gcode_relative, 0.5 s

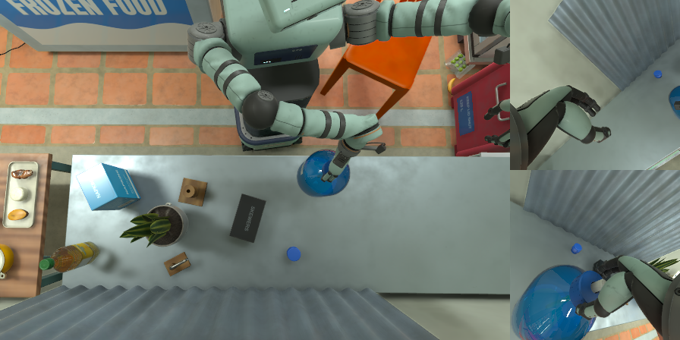R 492 110 983, 0 0 -100, 74 -68 0, 53, tips 12 7 104, 18 72 105, 4 72 105. L 479 361 1324, 0 0 -100, -100 10 0, 32, tips 13 -17 104, 18 -62 105, 4 -62 105. Base. Camera 574 -143 1941, -12 1 -99, 14 99 -1

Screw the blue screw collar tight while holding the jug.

T1 G91 G1 X0.6 Y-1.5 Z0.1 A-0.1 B-0.3 C5.6 S55.4
T1 M100 (thumb) -0.3 -18.9 1.9
T1 M100 (index) 1.0 14.3 1.0
T1 M100 (middle) -0.1 6.3 0.8
T2 G91 G1 X-0.3 Y0.2 Z0.1 A0.0 B0.0 C0.0 S31.7
